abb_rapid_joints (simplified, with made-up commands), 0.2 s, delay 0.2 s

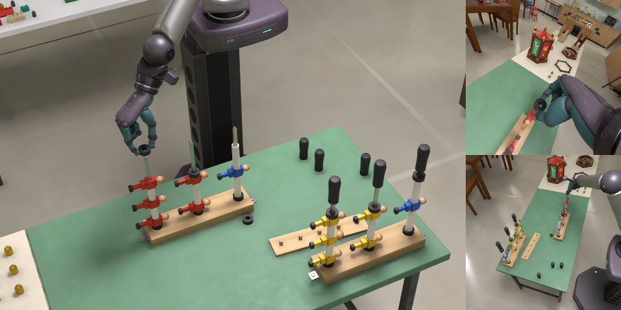R joints 21 39 -30 93 26 14 24, 508 -422 316, 30 5 -95, 17 -99 0, 15, tips 15 25 124, 15 64 126, 7 45 63, -10 43 56, -22 41 51. Torso joints 804. Base. Camera 1781 -709 1464, -68 28 -68, 41 91 -4
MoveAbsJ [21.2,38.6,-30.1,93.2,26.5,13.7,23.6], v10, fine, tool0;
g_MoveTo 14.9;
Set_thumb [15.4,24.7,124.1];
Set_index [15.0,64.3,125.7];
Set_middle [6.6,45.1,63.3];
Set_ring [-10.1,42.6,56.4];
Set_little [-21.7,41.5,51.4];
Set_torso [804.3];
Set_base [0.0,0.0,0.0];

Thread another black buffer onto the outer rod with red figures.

MoveAbsJ [22.8,40.4,-27.6,93.7,27.3,10.8,22.8], v50, fine, tool0;
g_MoveTo 0.4;
Set_thumb [15.9,33.0,122.0];
Set_index [16.0,56.3,123.7];
Set_middle [6.5,44.4,63.9];
Set_ring [-10.6,42.1,56.9];
Set_little [-21.2,41.1,51.7];
Set_base [0.1,-0.1,0.0];
